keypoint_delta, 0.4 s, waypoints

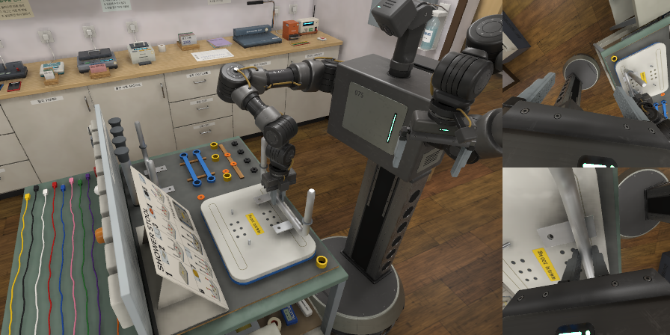R 88 795 845, 0 100 0, 91 0 41, 21. L 385 439 575, 0 100 0, -96 0 29, 110. Base. Camera 876, 0 61 79, 100 1 0

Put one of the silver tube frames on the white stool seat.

R499509499519500508481500491 L500500500 B500500500
